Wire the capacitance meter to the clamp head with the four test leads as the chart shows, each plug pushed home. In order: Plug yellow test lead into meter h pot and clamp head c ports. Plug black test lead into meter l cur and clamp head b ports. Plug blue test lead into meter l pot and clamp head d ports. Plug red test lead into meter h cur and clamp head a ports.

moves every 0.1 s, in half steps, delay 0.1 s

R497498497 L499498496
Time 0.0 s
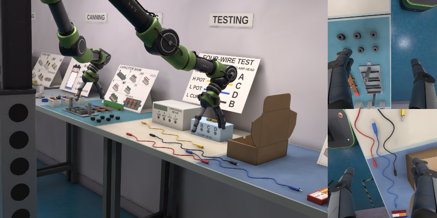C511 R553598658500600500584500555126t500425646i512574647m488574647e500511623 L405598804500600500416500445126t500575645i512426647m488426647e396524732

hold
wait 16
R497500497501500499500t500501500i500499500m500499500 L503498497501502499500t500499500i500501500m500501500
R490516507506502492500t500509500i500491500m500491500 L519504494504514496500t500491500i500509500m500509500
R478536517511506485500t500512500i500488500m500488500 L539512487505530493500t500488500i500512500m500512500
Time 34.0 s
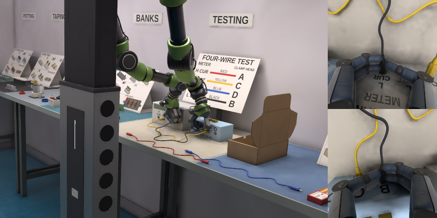C511 R552624743491599510430486570005t500489626i512510630m488512629e523529676 L521624778508599489441514579005t500513626i512491630m488490630e459539726

R500498500 L501498499
R497498497 L497498497
R496498496 L497498497
L499498496
hold
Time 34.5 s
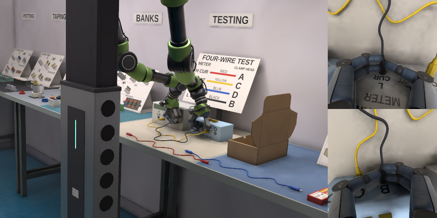C511 R552624743491599511430486571005t500489626i512509630m488512629e522531674 L521624778508599489441514579005t500513626i512491630m488490630e458539725

Rt500507497i500492496
Rm500493497
hold
Lt500492496m500509496
hold
R499500499t500504498i500496497m500496497 L499498499t500495498i500504497m500505497
Rt500498502i500503500m500502500 L499498501t500501501i500497499m500497499
R500494500t500493503i500508501m500506501 L499492501t500505502i500492500m500492500
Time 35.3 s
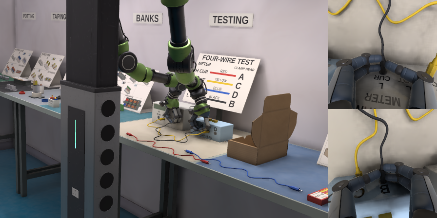C511 R552624743491599511431486571006t500488626i512510630m488512630e521531673 L521624778508599488440514579006t500513627i512491630m488490630e457539725

R499484499t500493503i500508501m500506501 L497484500t500506502i500491500m500492500
R492464491t500493503i500507501m500505501 L496472496t500506502i500493501
R480446478t500497501i500503500 L488460489t500503501i500497501
R463440444500504500500t500499500m500501500 L472450472
R453444408500510500500 L456446454500498500500
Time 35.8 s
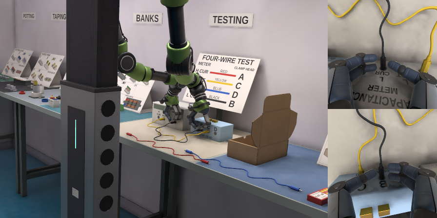C511 R550618741491599511431486571021t500480630i512518631m488518631e520533670 L520619777508599489440514579021t500520629i512482631m488482630e456540724

R468462371500520500500t500501500 L461454433501488501500t500499500
R491480349499528501500 L475468415500476503500
R515496339499536501500 L497484406500464503500
R526502337496538501500 L513494403500458503500
R532506337496540501500 L522500402500454503500
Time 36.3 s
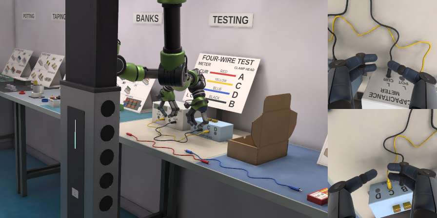C511 R547613715493599512443486581020t500481630i512518631m488518631e513542644 L514612762509599490430513570020t500519629i512482631m488482630e446543716

R532506340496538501500 L524502401500452503500
R533506339497540500500 L523502399499452499500
R533506339497540500500 L523500399499454493500
R534510340496540498500 L521500401499456484500
R536514342496540498500 L520500402498456480500
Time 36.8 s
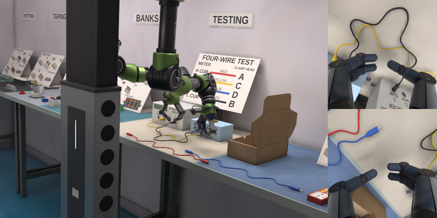C511 R555614682495599512468487594020t500481630i512518631m488518631e504544623 L520613742513599494411514543020t500519629i512482631m488482630e446543713

R540518344496540498500 L519502405497456479500
R544520345496540501500 L519502408494454481500
R548522347494542500500 L521502412492454485500
R554522347494542500500 L519502413491452490500
R559520350496544498500 L520502415489452494500
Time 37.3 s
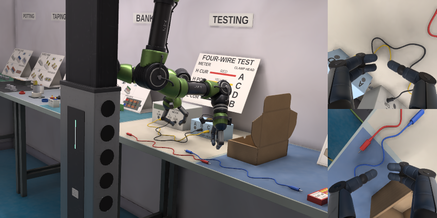C511 R564618650498599511497489599020t500481630i512518631m488518631e492542618 L525613723526596499404526513020t500519629i512482631m488482630e442543711

R566516352496544498500 L520502415487452498500
R575512355494544500500 L520500415487452504500
R584506360494546500500 L522500413488454508500
R597496365494546500500 L522500413489454512500
R606488373494546500500 L525500414491456516500
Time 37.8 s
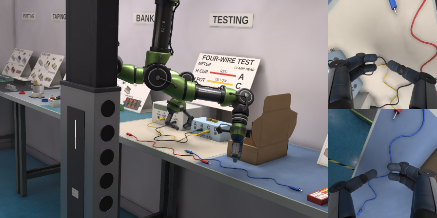C511 R579621621501600510528490595020t500481630i512518631m488518631e497543627 L529613706525597502406525478020t500519629i512482631m488482630e445543709

R613482380494546500500 L523500412492458524500
R618478386494548500500 L523500412494460527500
R624474392494548500500 L523500409496460525500
R626474398494548500500 L522502408496458520500
R624482405496546501500 L520516415498460513500
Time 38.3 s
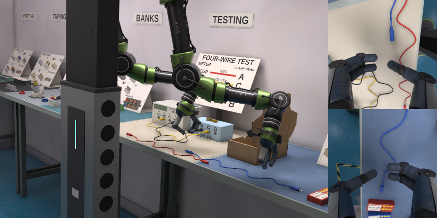C511 R603618597503600507558493581020t500481630i512518631m488518631e525542625 L534614687509600503414509450020t500519629i512482631m488482630e459540706

R614496414496542501500 L515532427498466507500
R577514439497528500500 L508538452500476503500
R540526467497516500500 L503534476
R510522491 L499522493
hold
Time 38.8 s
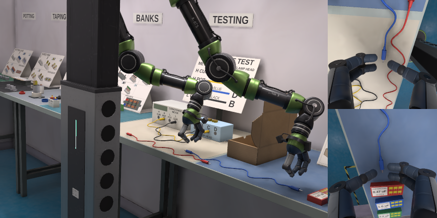C511 R621620583503600504575495566020t500481630i512518631m488518631e554531615 L538620676503600504425505434020t500519629i512482631m488482630e467537702

R496502501
L497500500
hold
hold
hold
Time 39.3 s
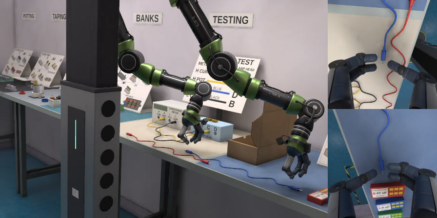C511 R621621583504600503575495566020t500481630i512518631m488518631e556530615 L537621676504600504425505434020t500519629i512482631m488482630e468537702

hold
R496494501 L496498501
hold
hold
hold
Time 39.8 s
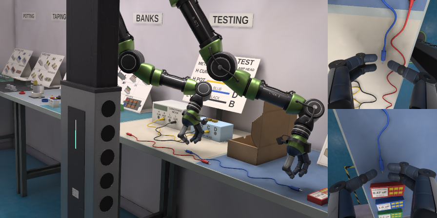C511 R621621583504600503575495566020t500481630i512518631m488518631e555530615 L537621676504600504425505434020t500519629i512482631m488482630e468537702

hold
R497502500 L497502500
R497512500e501514499 L497512500e503514500
R496522501e501526499 L497524500e503526500
R497526500e500530500 L497526500e501530499
R497516500 L497516500
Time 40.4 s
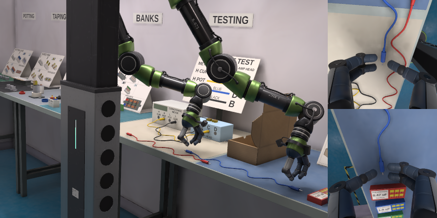C511 R621623583504600503575495566020t500481630i512518631m488518631e555532615 L537624676504600504425505434020t500519629i512482631m488482630e468539702

hold
L497502500
hold
hold
hold
R497510500501496499500 L499512499499502499500
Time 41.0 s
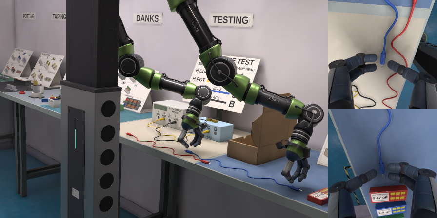C511 R621625583504600503575495566020t500481630i512518631m488518631e555534615 L537625676504600504425505434020t500519629i512482631m488482630e468541702

R496524501501494499500 L500524497
R496536501 L500536497
R497540500 L499540499
R499534501499498499500 L499534499
R497524500 L497524500
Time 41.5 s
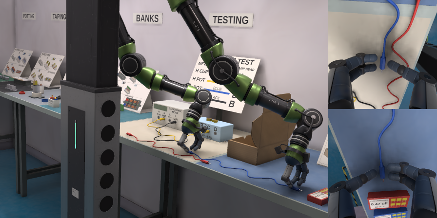C511 R621630583504600504574494568020t500481630i512518631m488518631e558532614 L538630675504600503424505435020t500519629i512482631m488482630e470540701

L497512500
R497510503t500499501 L499510501t500502502
hold
Rt500497502
Rt500497503 Lt500504504
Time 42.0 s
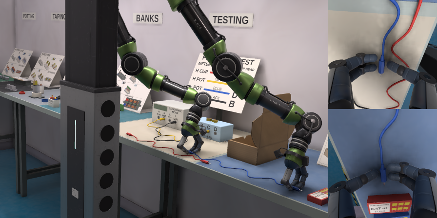C511 R621632583504600503573495568018t500483628i512518631m488518631e561530613 L537632675504600503424505435019t500517627i512482631m488482630e472539701

hold
Rt500502503i500495500m500495500 Lt500498503i500505500m500505500
Rt500502502 Lt500498502
Rt500503502i500495500m500495500 Lt500497502i500505500
Rt500503502i500495500m500495500 Lt500497502i500505500m500505500
Rt500503502i500495500m500495500 Li500505500m500499500
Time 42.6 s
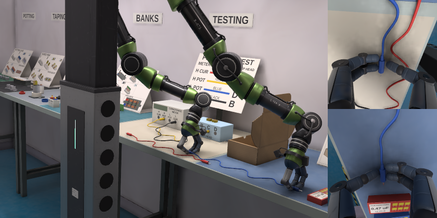C511 R620632583504600503573495568013t500484628i512514631m488514631e561530613 L537632675504600503424505435013t500516628i512486631m488486630e472539701

Rt500503502i500495500m500495500 Lt500497502i500505500m500499500
Rt500499501i500495499m500500499 Lt500502501i500503499
Rt500503499i500497498m500497498 Lt500497499i500503498m500505499
Rt500509495i500494496m500493496 Lt500492495i500506495m500509496
Rt500513492i500492494m500490494 Lt500488493i500509494m500511494
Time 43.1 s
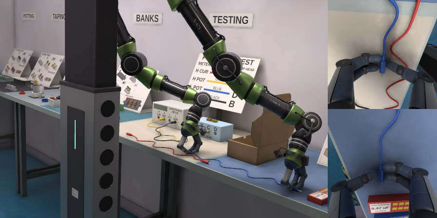C511 R620632583504600503573495568008t500484628i512509631m488511631e561530613 L537632674504600503424505435010t500515628i512490631m488486630e472539701

Rt500512493m500491495 Lt500489495m500508496
Rt500511495i500492495
Rt500510496 L500504503500500500500t500491496
hold
Lm500508496
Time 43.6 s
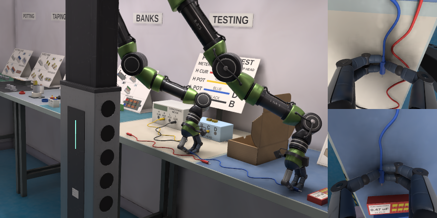C511 R621633583504600503573494568005t500487626i512508629m488509630e561531613 L537633675504600503424505435005t500513626i512491629m488489629e472539701

hold
R498502504 L500502503
R500492503 L500492503
R500476503 L500478503
R500452503 L500460503
R490432507500498500500 L497444505500502500500
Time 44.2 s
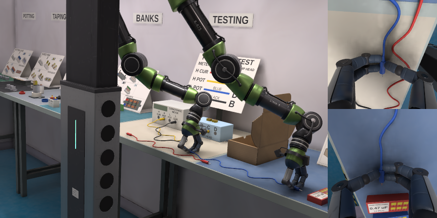C511 R621631583504600504573494568005t500487626i512509630m488510630e559532614 L538631675504600503424505435005t500512626i512491629m488489630e471540701

R456434526501486499500 L486438523500510500500
R418448552503470500500 L476440545500520497500
R387474574503458500500 L468458572500532494500
R373490589503450500500 L462478593500540492500
R370504600503448500500 L457492605502544485500
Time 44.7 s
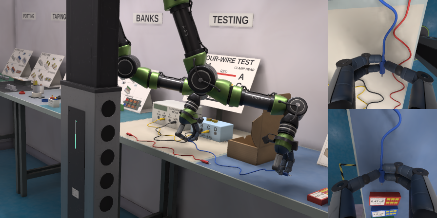C511 R609621592504600505561493579005t500487627i512509630m488510630e539542621 L535620683506600502417507445005t500512626i512491629m488489630e463543704

R372508606503446500500 L457498608504544478500
R379508611503446500500 L456500607507546475500
R384508617503446500500 L454500605508548476500
R394506624504446499500 L456500604511552482500
R403506632504446499500 L456500604512554489500
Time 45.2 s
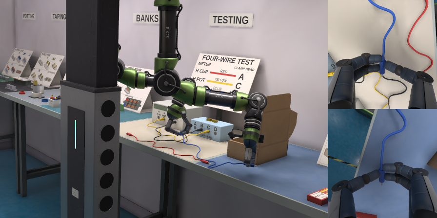C511 R585623614501600507527493596005t500487627i512509630m488510630e507548628 L527620705522598500406521474005t500512626i512491629m488489630e447547709

R417502638506448500500 L459502604513554496500
R427500643506448500500 L460502605511554503500
R436498648506450500500 L461502607509552510500
R443496653506450500500 L461500610508552515500
R450494654506452500500 L460500611503550519500
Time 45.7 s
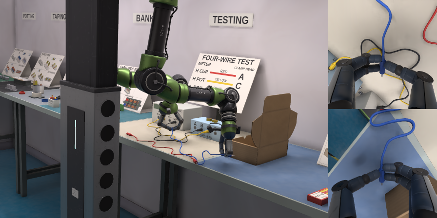C511 R569623643498600509491491599005t500487627i512509630m488510630e492546622 L518620726522598497403522513005t500512626i512491629m488489630e439548710

R456490658506452500500 L461500613502548520500
R461490658506454500500 L458500612501548516500
R464490661506454500500 L458500612502548509500
R468490663504454502500 L458500612503550500500
R470490664504454502500 L458500612503552497500
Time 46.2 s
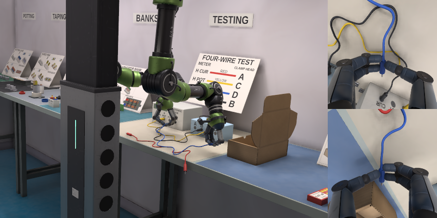C511 R561621675495599510458489590005t500487627i512509630m488510630e500547619 L510620749510599492412513545005t500512626i512491629m488489630e442548713

R472492664504456502500 L458500612503552497500
R477496663506456500500 L461502613503550497500
R488504658504460502500 L481512608503544497500
R505514646503466500500 L504522598503534497500
R522518615503478500500 L523524576
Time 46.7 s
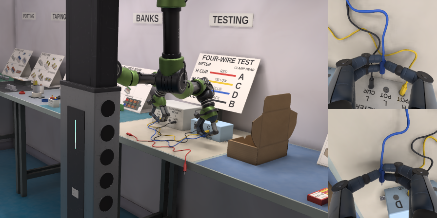C511 R556621708492599510433487573005t500487627i512509630m488510630e512548636 L503621772509599489432515572005t500512626i512491629m488489630e441548715

R532518578 L530518554
R529510544 L525510531
R520504520 L516502515501502499500
R508500506
hold
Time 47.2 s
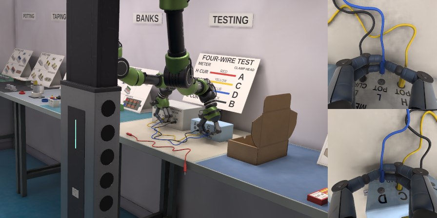C511 R561624722491599510428486568005t500487627i512509630m488510630e519544652 L508625781509599489437514576005t500512626i512491629m488489630e448546721

hold
hold
hold
hold
R500500497 L501498499
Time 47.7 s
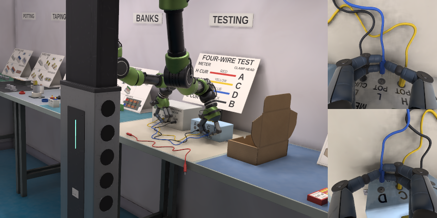C511 R561624723491599510428486568005t500487627i512509630m488510630e519544652 L508625782509599489437514577005t500512626i512491629m488489630e448546722

hold
L500498497
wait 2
R504498499 L504498502
R508496500 L507496505499498501500
R510496502 L508494506
R508498503 L507496505
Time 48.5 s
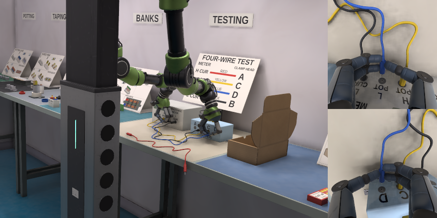C511 R562624722491599510428486568005t500487627i512509630m488510630e519544653 L509625782509599489437514577005t500512626i512491629m488489630e449546722

R507498505 L504498504
R507498505 L504498504
R507498505 L505498506
R508498506 L508498506
R509498508 L509498508
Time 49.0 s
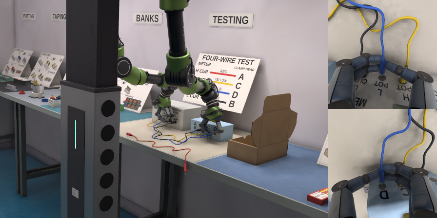C511 R564624724491599510428486568005t500487627i512509630m488510630e520544654 L510624783508599488437515576005t500512626i512491629m488489630e451545724

R511498509 L511498509
hold
L507498505
hold
hold
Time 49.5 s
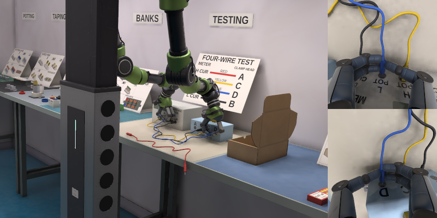C511 R565624725491599510428486568005t500488627i512509630m488510630e521543656 L511624784508599488437515576005t500512626i512491630m488489630e453545725

R508498506 L509498508
R512498511 L511498509
R516498515 L516498512
R516498515 L519498515
R517498517 L520498517
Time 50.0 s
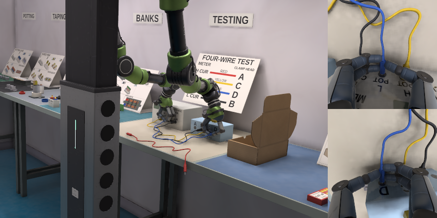C511 R566624726491599510428487568005t500488627i512509630m488510630e522542658 L512624785508599488437515576005t500512626i512491630m488489630e454544726

R519498518 L522498518
hold
L515498511
R507498505 L511498506
R501498501 L505498503
